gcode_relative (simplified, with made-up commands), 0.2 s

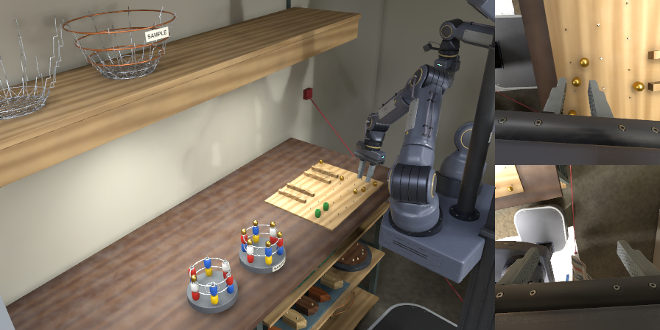R 279 -378 377, 0 0 -100, 0 -100 0, 110. L 389 -62 75, 2 24 -97, 99 -12 0, 30. Base. Camera -429 1287 993, 65 -59 -48, -69 -73 -4

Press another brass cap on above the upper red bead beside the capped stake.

T2 G91 G1 X0.2 Y-5.1 Z-7.0
